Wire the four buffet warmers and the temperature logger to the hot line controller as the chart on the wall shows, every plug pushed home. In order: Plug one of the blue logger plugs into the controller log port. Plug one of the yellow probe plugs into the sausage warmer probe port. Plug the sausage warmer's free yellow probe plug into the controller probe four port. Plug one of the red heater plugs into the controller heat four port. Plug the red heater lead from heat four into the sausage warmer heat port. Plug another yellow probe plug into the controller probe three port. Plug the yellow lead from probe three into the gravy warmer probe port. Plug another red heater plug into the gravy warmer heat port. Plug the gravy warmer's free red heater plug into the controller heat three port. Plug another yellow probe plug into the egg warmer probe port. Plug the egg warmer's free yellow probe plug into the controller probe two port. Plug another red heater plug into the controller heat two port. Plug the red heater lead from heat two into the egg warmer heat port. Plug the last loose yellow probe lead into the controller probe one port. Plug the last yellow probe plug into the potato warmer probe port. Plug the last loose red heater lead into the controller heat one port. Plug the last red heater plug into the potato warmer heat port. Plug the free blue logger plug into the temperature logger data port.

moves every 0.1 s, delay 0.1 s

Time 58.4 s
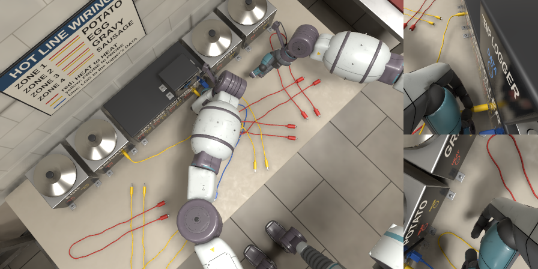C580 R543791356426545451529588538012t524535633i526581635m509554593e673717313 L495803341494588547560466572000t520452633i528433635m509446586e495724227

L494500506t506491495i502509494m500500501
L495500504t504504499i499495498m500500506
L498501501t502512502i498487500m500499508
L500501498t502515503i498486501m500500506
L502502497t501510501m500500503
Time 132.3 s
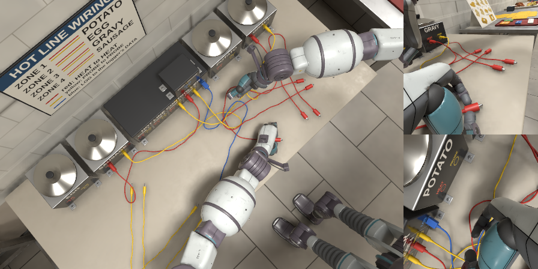C580 R522792336425545451528588538014t524534633i526583635m509554593e669730360 L570814298541591502496505400004t525460631i527424636m508445593e485724182

Lt499501501i500503499m500500499
Lt499496499i501508497m500500496
Lt500490497i502513494
Lt501485494i503516491m500500496
Li503514492m500500496
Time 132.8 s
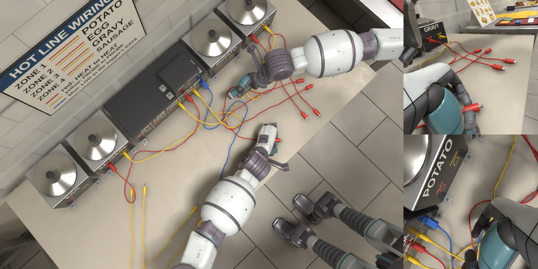C580 R522792336425545451528588538014t524534633i526583635m509554593e669730360 L570814298541591502496504400001t526459631i527428634m508445590e485725182

Lt501484495i503515493m500500496
Lm500500496
Lm500500496
L500503500t500484494i501515492m500500496
L501501501
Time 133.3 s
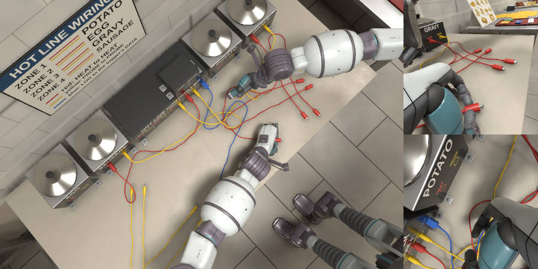C580 R522792336425545451528588538014t524534633i526583635m509554593e669730361 L570814298541591502496504400001t526458631i529429635m508445583e485724182

L500496501m500499497
L499490500501499499500
L496479500500497500500t502486493i503514492m500499498
L491470500499493500500t502490495i502510495m500499498
L484459502498487500500t502493497i501507497e496488484
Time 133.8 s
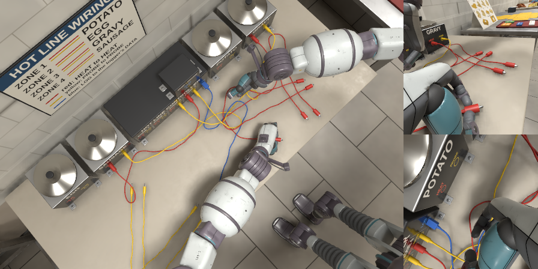C580 R522792336425545451528588538014t524534633i526583635m509554593e669730361 L569810298541591503498505400001t524458632i527429635m509444579e485724180

L477454502497482500500e496487481
L472450504497479500500t501491496i501508496e496486483
L470451504496477500500t502489494i502510494m500501501e496485486
L468456504496475500500t502487493i502512493e496486491
L467461504495474499500t503485493i503513493
